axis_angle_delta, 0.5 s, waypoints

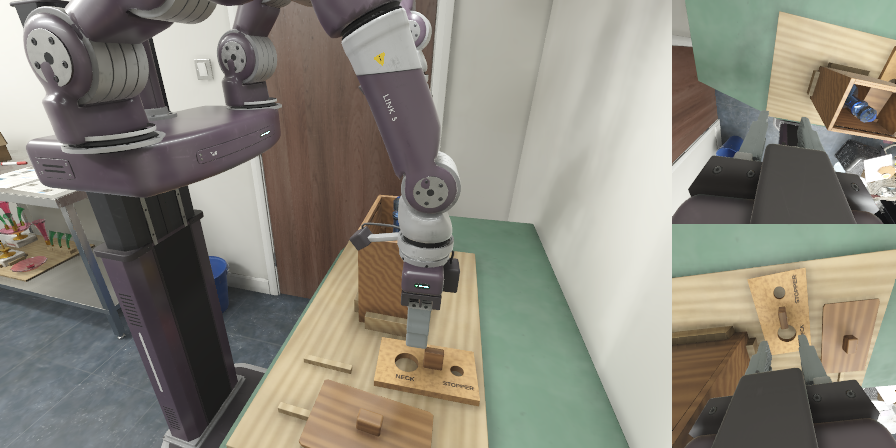R 500 -154 99, 0 0 -100, 8 -100 0, 40. L 427 184 274, 0 0 -100, 1 -100 0, 43. Base. Camera 520 -548 455, -30 85 -44, 95 32 -4

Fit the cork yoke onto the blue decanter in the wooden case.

right position: 2.7 -0.2 -4.1; gripper: 3.6
left position: 0.0 0.0 0.0; rotation: -0.09 -0.99 0.05 0.1
base: 0.0 0.0 0.0
